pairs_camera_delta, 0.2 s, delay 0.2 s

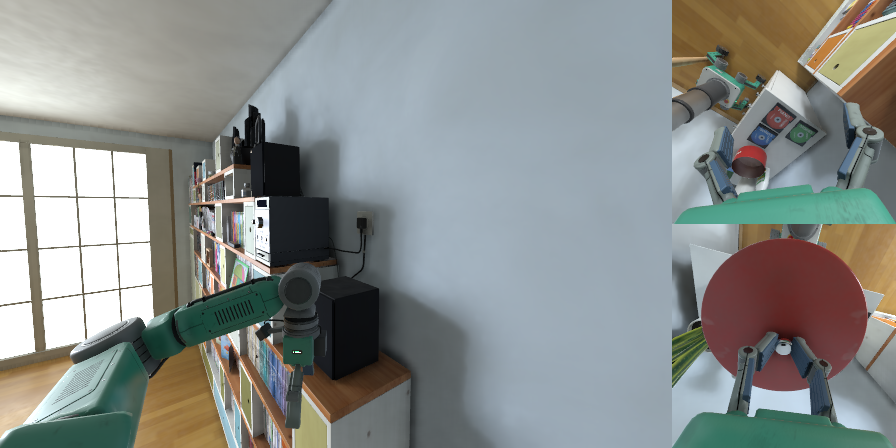R 301 345 96, 0 100 5, -57 -4 82, 19. L -65 329 488, 0 100 5, 8 -5 100, 116. Base. Head 54 3. Camera 758, 0 -100 -7

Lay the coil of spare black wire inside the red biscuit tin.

R: position x=+7 y=-1 z=-21 rotation rx=+1.1 ry=+0.0 rz=+0.1 grip=-18 | L: position x=+7 y=-9 z=-21 rotation rx=+1.1 ry=+0.1 rz=+0.1 | base forward=-1 left=+32 turn_left=+0.0 | head pan=+0.0 tilt=-0.1
